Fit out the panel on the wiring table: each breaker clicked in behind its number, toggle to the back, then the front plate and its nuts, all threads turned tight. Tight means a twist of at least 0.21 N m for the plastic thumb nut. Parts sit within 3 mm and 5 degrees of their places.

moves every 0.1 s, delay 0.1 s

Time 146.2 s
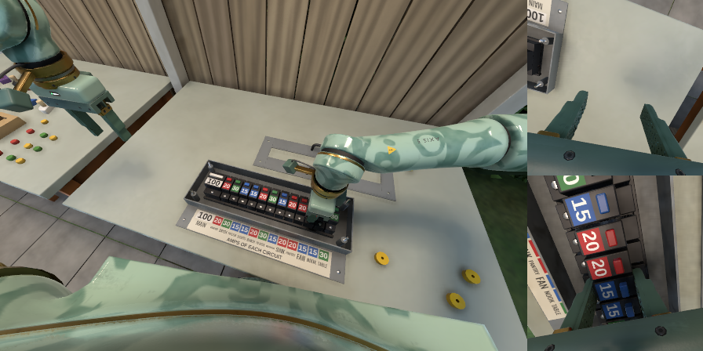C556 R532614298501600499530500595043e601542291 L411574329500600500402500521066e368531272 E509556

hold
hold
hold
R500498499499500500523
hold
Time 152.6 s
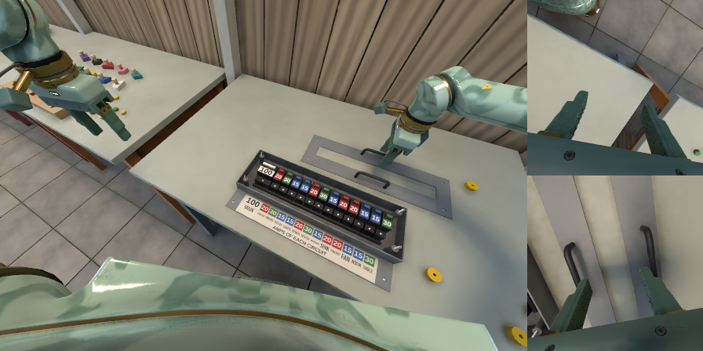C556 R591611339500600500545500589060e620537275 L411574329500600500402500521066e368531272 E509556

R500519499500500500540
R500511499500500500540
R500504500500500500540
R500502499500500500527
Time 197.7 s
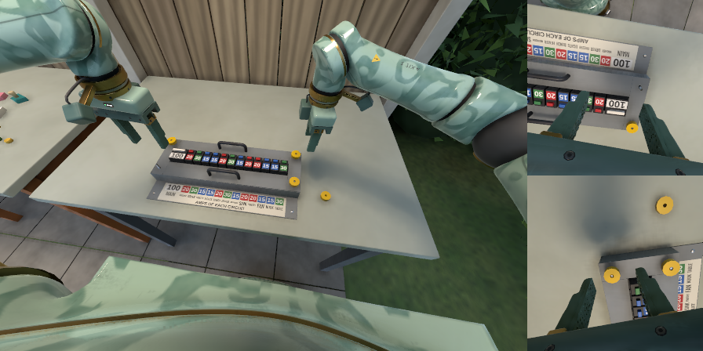C556 R534591339500600501494501400050e592544296 L436578326500600500402500521063e376526286 E509556

R555489470499499500500 L559510493500499499496
R555490470 L558510493
R556490469 L559509493
R556490469 L560509493
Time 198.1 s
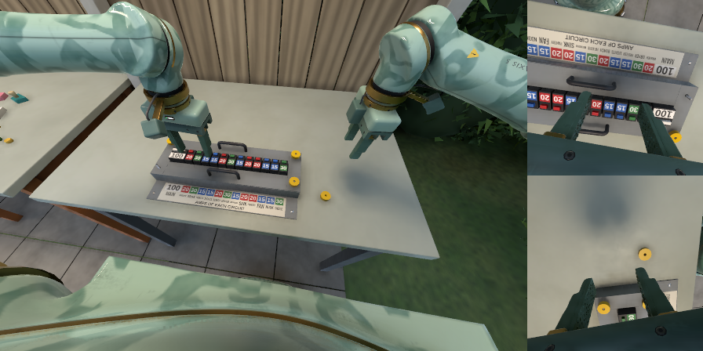C556 R557585327500600501495501400050e613541282 L462583323500600500402500520059e392522303 E509556

R556491470499499500500 L560510492501500500497
R556491470 L559509493
R556490470 L559509493500500499500
R556491470 L559509493
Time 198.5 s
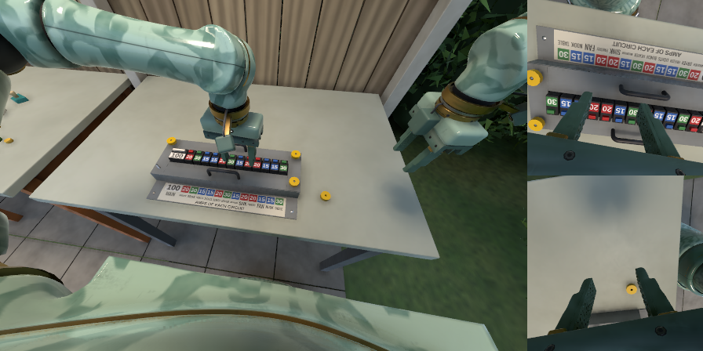C556 R582580314500600501496501400050e629538261 L488587320499600500402499520056e417520315 E509556

R554491470 L559510494500500499497
R548492473 L560510494
R539494479 L560509493501500499500
R522496488 L559509493
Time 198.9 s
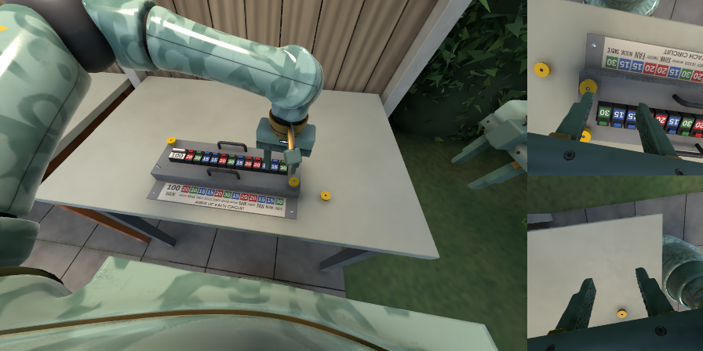C556 R605577302500600500496500400050e636536239 L514592318499600499402499520053e443522319 E509556

L558511494501500499497
L551519495
L541528496
L524533498
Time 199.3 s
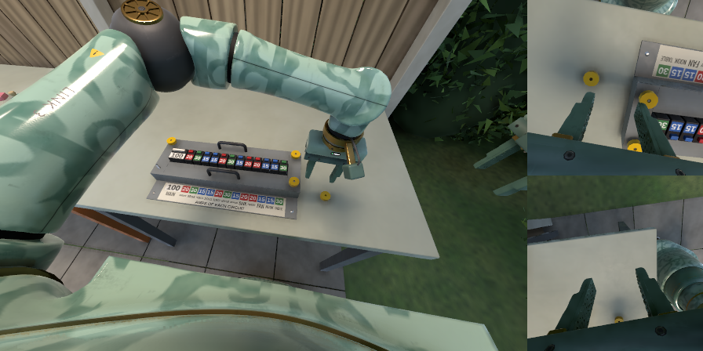C556 R610576299500600500496500400050e637536234 L538598314499600500402499520050e467528315 E509556

L508533499
L500526501
L499516501
L500507500
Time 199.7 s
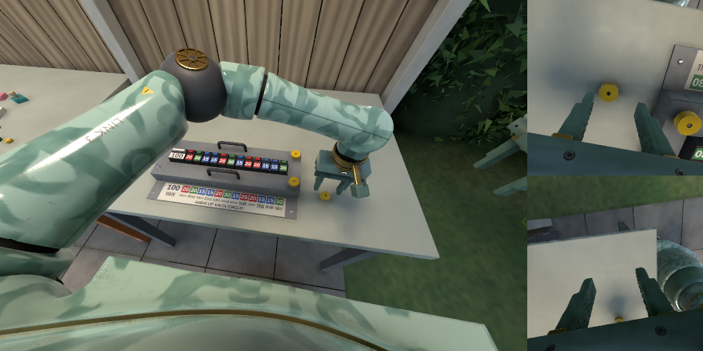C556 R610576299500600500496500400050e637536234 L545611314499600500402500520050e475538313 E509556

hold
hold
hold
hold
L504510501500499500497
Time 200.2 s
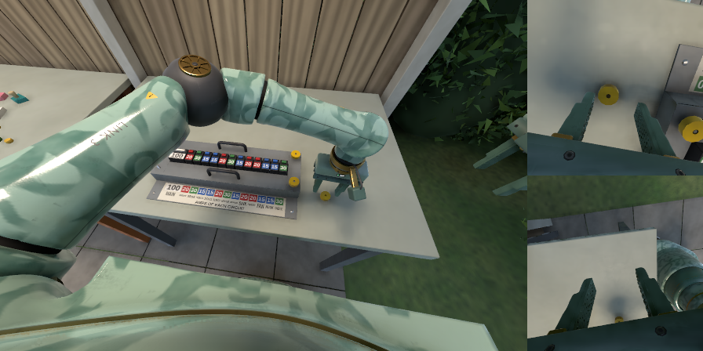C556 R610576299500600500496500400050e637536234 L545613314500600500402500520050e475539313 E509556

L508521502500499500494
L506524501
L502520500
L500511500
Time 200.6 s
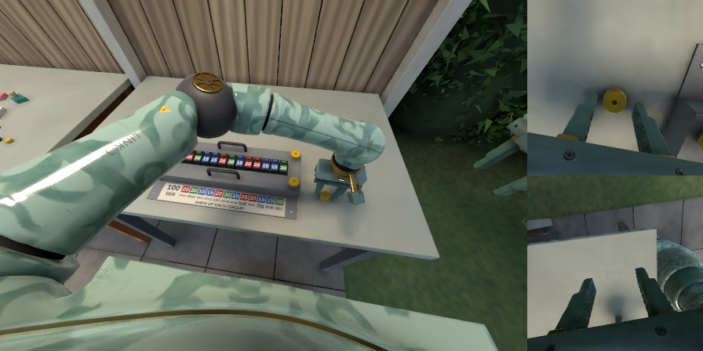C556 R610576299500600500496500400050e637536234 L547620315500600500402500519044e477544311 E509556

hold
L500500500
L500500500500500500472
hold
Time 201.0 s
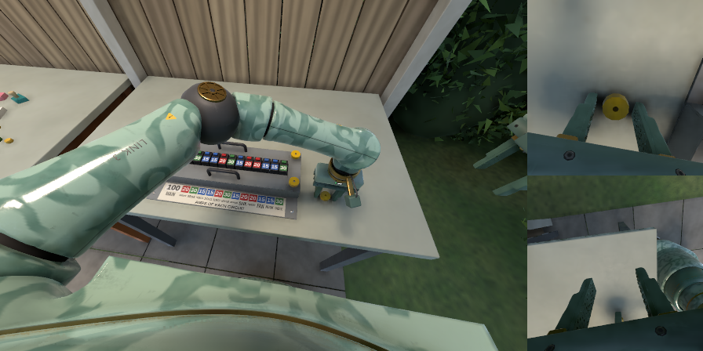C556 R610576300500600500496500400050e637536234 L547623315500600500402500519044e478546311 E509556

hold
hold
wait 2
L499484500
L499468500
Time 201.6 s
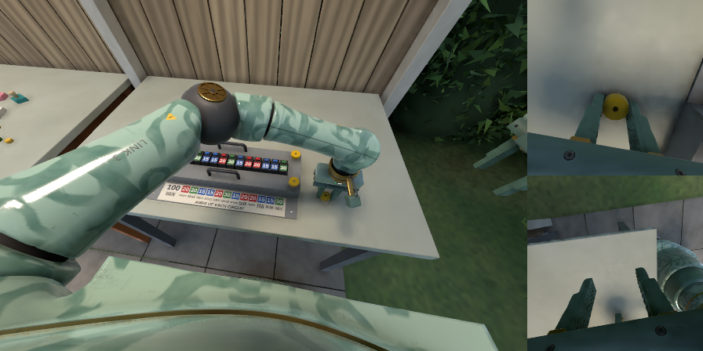C556 R610576299500600500496500400050e637536234 L547623315500600500402500519029e478546310 E509556

L500454500
L497448501
L482456502
L464469505
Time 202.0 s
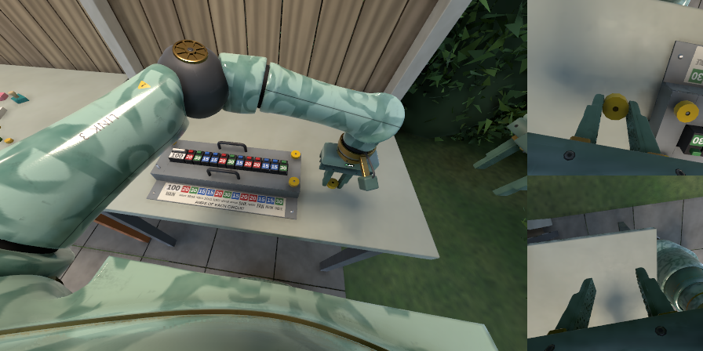C556 R610576300500600500496500400050e637536234 L546603315500600500402500519029e475535312 E509556

L450483507
L443495508499500500500
L440500508
L440501508
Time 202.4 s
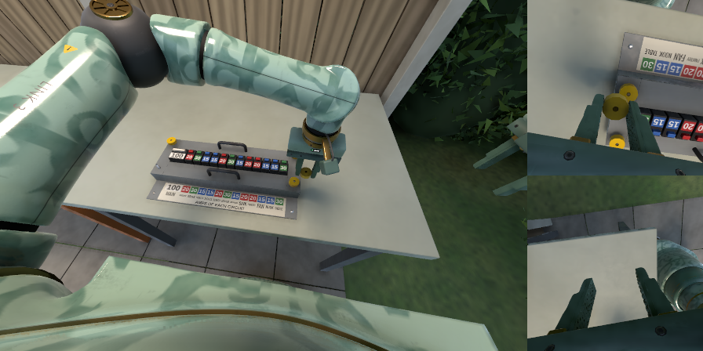C556 R610576299500600500496500400050e637536234 L524597318501600500402501519029e455526319 E509556

L440501508
L440501508
L439500508
L440500508e442505488
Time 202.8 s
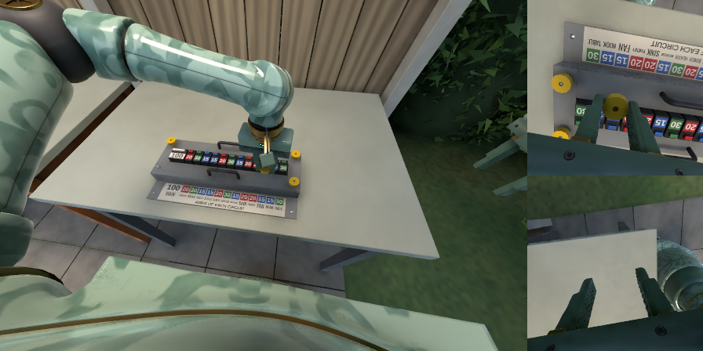C556 R610576299500600500496500400050e637536234 L498597322501600500402501519029e430525319 E509556

L440501508
L440502508
L439501508
L440501508
